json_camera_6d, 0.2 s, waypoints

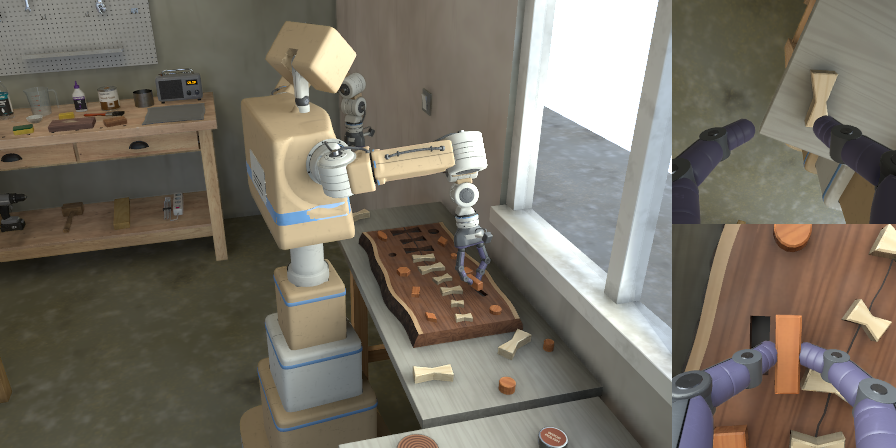R 377 148 1698, 16 97 18, -90 22 -38, 9, tips 0 -11 145, 0 15 146. L 69 -194 2232, 4 89 45, 62 33 -71, 40, tips 0 29 146, 0 -28 147. Base. Camera 996, -4 -89 -45
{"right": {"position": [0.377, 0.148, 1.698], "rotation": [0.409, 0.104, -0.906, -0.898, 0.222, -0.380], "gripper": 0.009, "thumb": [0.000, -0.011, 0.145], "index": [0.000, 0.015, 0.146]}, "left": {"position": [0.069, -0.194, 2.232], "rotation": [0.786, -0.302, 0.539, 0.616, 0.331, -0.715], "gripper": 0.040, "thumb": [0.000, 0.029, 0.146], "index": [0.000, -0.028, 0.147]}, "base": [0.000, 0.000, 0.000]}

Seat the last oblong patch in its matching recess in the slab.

{"right": {"position": [0.376, 0.146, 1.701], "rotation": [0.411, 0.108, -0.905, -0.898, 0.221, -0.381], "gripper": 0.000, "thumb": [0.000, 0.023, 0.120], "index": [0.000, -0.036, 0.104]}, "left": {"position": [0.069, -0.194, 2.231], "rotation": [0.787, -0.302, 0.538, 0.616, 0.330, -0.715], "gripper": 0.040, "thumb": [0.000, 0.028, 0.146], "index": [0.000, -0.028, 0.147]}, "base": [0.000, 0.000, 0.000]}
